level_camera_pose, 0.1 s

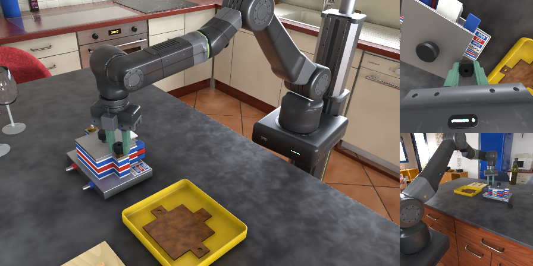R -187 513 734, -1 100 0, 97 1 -25, 29. Base. Camera 628, 2 53 85, 100 -4 0
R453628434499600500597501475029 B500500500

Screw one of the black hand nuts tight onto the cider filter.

R453628434500600501591501459000
